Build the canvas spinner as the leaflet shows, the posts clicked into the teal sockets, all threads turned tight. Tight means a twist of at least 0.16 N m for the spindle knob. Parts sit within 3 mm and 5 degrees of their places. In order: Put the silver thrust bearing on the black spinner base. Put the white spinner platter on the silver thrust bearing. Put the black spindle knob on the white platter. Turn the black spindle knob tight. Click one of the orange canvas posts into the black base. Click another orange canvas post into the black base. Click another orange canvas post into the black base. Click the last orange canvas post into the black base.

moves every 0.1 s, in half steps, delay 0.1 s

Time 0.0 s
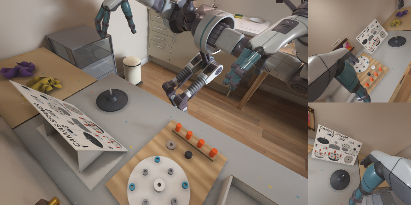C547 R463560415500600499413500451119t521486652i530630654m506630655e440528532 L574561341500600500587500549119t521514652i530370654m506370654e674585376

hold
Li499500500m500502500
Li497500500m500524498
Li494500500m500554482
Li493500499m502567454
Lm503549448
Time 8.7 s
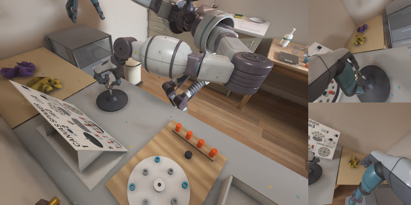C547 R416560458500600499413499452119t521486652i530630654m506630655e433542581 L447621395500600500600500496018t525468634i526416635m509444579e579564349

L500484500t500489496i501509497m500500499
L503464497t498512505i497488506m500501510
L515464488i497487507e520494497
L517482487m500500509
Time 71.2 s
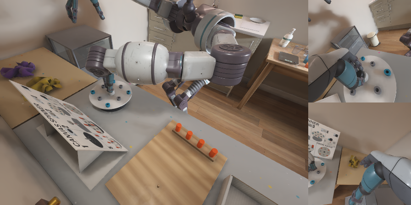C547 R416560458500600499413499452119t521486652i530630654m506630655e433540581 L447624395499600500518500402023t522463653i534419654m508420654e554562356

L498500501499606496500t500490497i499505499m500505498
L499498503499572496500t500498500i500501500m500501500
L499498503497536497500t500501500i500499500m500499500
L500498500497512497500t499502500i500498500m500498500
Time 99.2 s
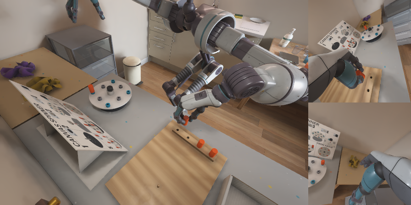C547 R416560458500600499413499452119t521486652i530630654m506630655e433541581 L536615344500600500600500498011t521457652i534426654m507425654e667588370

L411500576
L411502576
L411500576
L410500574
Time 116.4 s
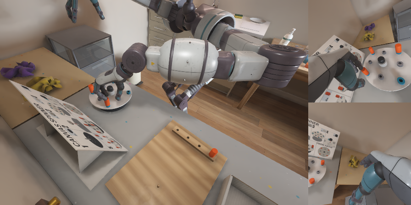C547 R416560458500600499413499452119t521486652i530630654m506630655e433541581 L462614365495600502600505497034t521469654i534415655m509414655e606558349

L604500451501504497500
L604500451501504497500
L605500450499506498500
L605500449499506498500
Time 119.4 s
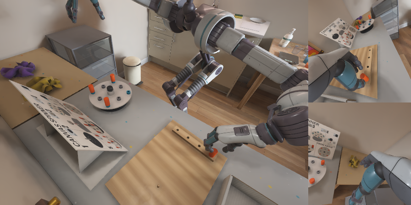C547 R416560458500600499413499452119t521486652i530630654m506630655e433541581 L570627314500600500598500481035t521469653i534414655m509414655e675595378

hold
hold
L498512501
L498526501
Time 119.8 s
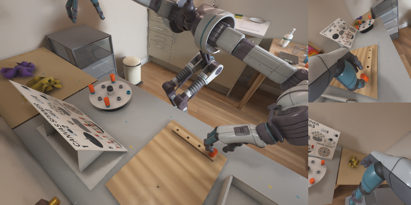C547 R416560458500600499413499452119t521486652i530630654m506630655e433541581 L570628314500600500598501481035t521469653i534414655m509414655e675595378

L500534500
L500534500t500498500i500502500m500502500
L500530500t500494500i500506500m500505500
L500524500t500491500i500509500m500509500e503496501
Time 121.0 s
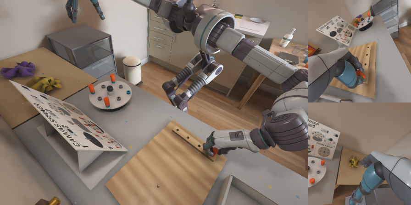C547 R416560458500600499413499452119t521486652i530630654m506630655e433541581 L570632314499600500598501481013t522458653i534426655m509425654e676595379

L487418511t504470488i497516494
L464420528e486482484
L441436547t504467486i497518493m499517493e482478481
L424466564t504463483i496520492m499519491e480478480
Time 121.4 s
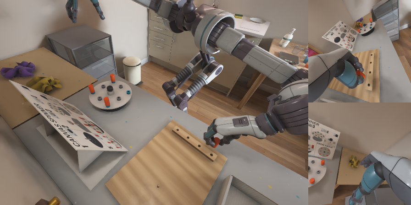C547 R416560458500600499413499452119t521486652i530630654m506630655e433541581 L563617320500600500598500481013t522458652i534425655m509425654e673592376

L416488572t505460481i496521491m499520490
L414500572t505459480i496523490m498521489
L414502572
L414502572t505460481i496522491m498521490
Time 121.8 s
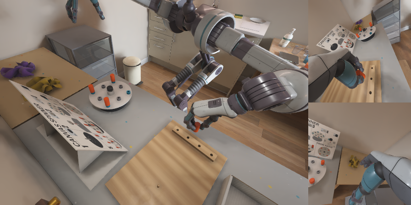C547 R416560458500600499413499452119t521486652i530630654m506630655e433541581 L545615335500600500598500481011t522457652i535425655m507426654e668589371

L414500572i495522491m500519491
L414502572
L414502572t505462483m499518491
L414502572t505463483i495521491
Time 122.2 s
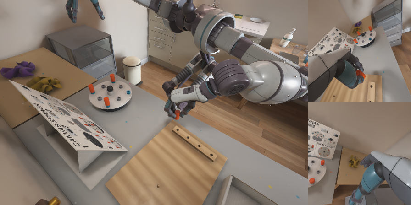C547 R416560458500600499413499452119t521486652i530630654m506630655e433541581 L527615350501600500598499481011t522457652i535425655m508426654e659583365

L412500573
L413500575t504464484m500517492
L414500574
L414502572
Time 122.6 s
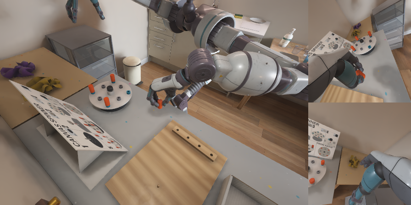C547 R416560458500600499413499452119t521486652i530630654m506630655e433541581 L509615365501600500598499481011t522457652i534425655m507426654e645574357

L414502572e418458468
L412502573e409460472
L412502573e404460476
L412500573e403456480
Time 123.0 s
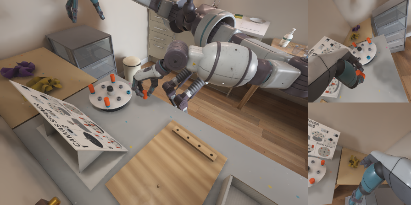C547 R416560458500600499413499452119t521486652i530630654m506630655e433541581 L491615380501600500598499481011t521457652i534425655m507426654e626565351

L416502572e401458485
L422502565e407466490
L432506557e417472494
L454518538e445486497
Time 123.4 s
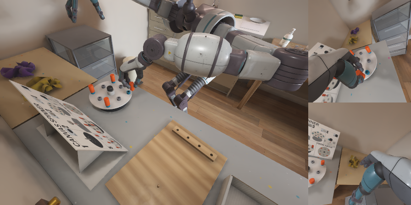C547 R416560458500600499413499452119t521486652i530630654m506630655e433541581 L475616394501600500598499481011t522457652i534425655m507426654e606557349

L478524517e470504498
L494518502e491506499
L500508500
hold
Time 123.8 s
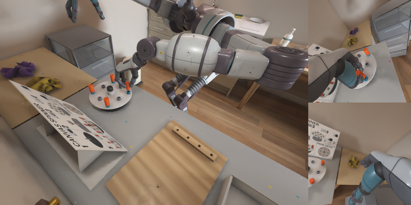C547 R416560457500600499413499452119t521486652i530630654m506630655e433541581 L472619397500600500598500481011t521457652i534425655m507426654e602557349

L500500500
hold
L501506497500500506500
L503508497502500510500t503464484i496523491
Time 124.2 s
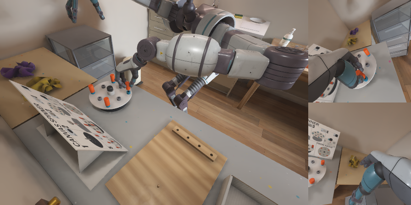C547 R416560458500600499413499452119t521486652i530630654m506630655e433541581 L471620397498600500598502481011t522457652i534425655m507426654e603558349

L506510498
L502508499
L499510503
L498512501
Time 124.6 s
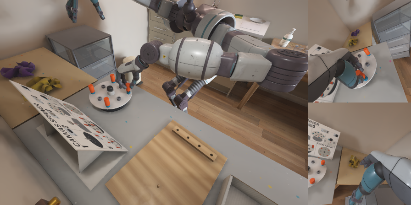C547 R416560458500600499413499452119t521486652i530630654m506630655e433541581 L472622396495600501598505481011t521457652i533425655m507426654e605559349

L500516500
L502518499t503465485m501516492
L503522501
L500526500
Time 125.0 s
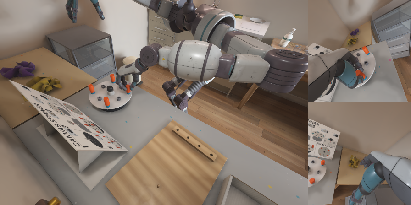C547 R416560458500600499413499452119t521486652i530630654m506630655e433541581 L472625396495600501598505481011t521457652i534425655m508426654e605560349

L500526500
L500532500t505464484i497520492m500517492
hold
Lt505462483i496520492m500517492
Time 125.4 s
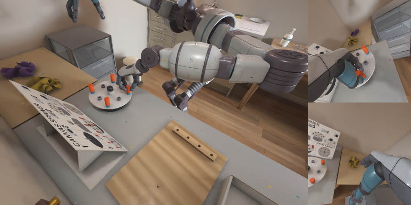C547 R417560458499600499413499452119t521486652i530630654m506630655e433541581 L472626396494600500598506481011t522458652i535426654m508426653e605561349

L499516498
L499504498
L499494498
L500486500e500498500
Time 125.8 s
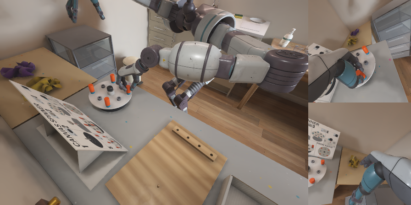C547 R416561458500600499413499452119t521486652i530630654m506630655e433541581 L472625396495600500598505481012t522457652i534425655m508426654e605560349

L501488502e502500499
Le502500499
L500496500t504465484
hold
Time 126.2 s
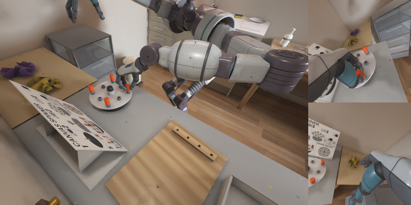C547 R416560458500600499413499452119t521486652i530630654m506630655e433541581 L472624396496600501598504481012t522457652i534424655m509425654e605560349

Lt504467485i496520492m499517491
L502500499t501484495i498510497m500508497
L502502499t500501500i500501500m500501500
L500504500i500499500m500499500
L500502500
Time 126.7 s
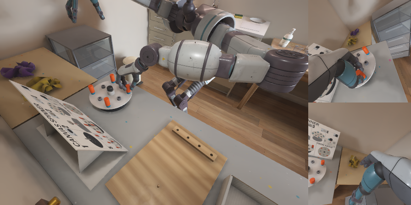C547 R416560458500600499413499452119t521486652i530630654m506630655e433541581 L472624396496600501598504481015t522459653i535423655m508425655e605560349

Lt500500499i499499500m500499500
Li499499500m500498500
L500486500t500505500i499495500m500494500
L500468500t499506501i499496499m501494500
L505442496
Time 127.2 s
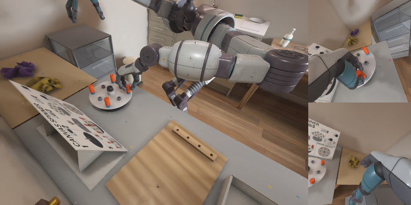C547 R416560458500600499413499452119t521486652i530630654m506630655e433541581 L472622396495600501598505481022t522462652i534419655m508420654e605559349

L513422489t499506501i500496500m500495500e518488504
L534424470499500498500t500508500i500494500m500493500
L560442448500500496500t500510500i500491500m500491500
L573462437500500494500t500509500i500492500m500492500
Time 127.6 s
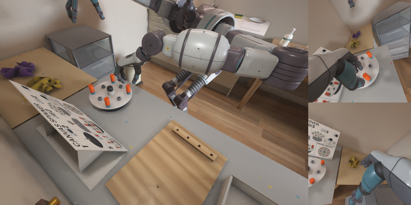C547 R416560458500600499413499452119t521486652i530630654m506630655e433541581 L477608392496600500598504481036t521470653i534413655m509413655e614558350

L573476437
L560486448500500496500
L544490463500500496500
L524494478499500496500
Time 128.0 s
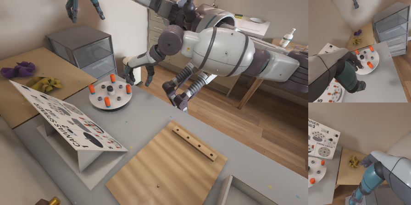C547 R417560458500600499413499452119t521486652i530630654m506630655e433541581 L491603381499600501598502481050t521477653i534407655m509407655e628563352

hold
hold
hold
hold
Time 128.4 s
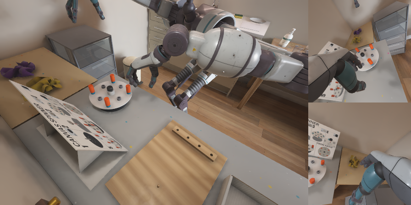C547 R416560458500600499413499452119t521486652i530630654m506630655e433541581 L493603379500600500598500481050t521477653i534407655m509407655e628563352

hold
hold
hold
hold
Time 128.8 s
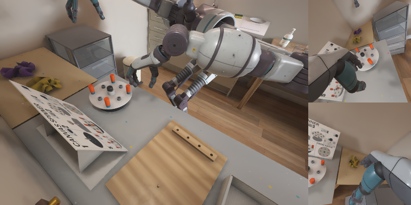C547 R416560458500600499413499452119t521486652i530630654m506630655e433541581 L493603379500600500598500481050t521477653i534407655m509407655e628563352

hold
hold
hold
hold
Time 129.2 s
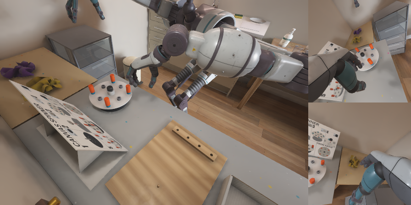C547 R416560458500600499413499452119t521486652i530630654m506630655e433541581 L493603379500600500598500481050t521477653i534407655m509407655e628563352

done
